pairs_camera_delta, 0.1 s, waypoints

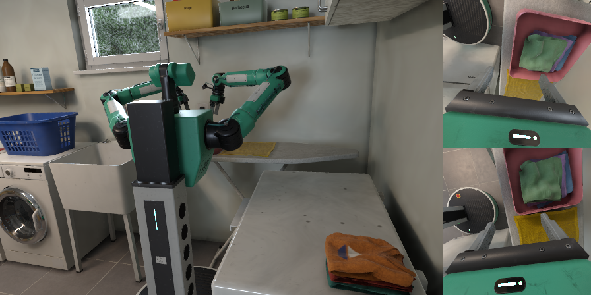R -46 -194 1771, -19 90 40, 28 -34 90, 91. L -214 -194 1825, 32 92 24, 27 -33 90, 91. Base. Camera 551, -6 -96 -26

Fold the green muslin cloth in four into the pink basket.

R: position x=-1 y=-6 z=-53 rotation rx=-1.1 ry=+0.0 rz=+0.2 grip=+14 | L: position x=-21 y=-5 z=-53 rotation rx=-1.0 ry=+0.0 rz=+0.4 grip=+14 | base forward=+0 left=+0 turn_left=+0.1
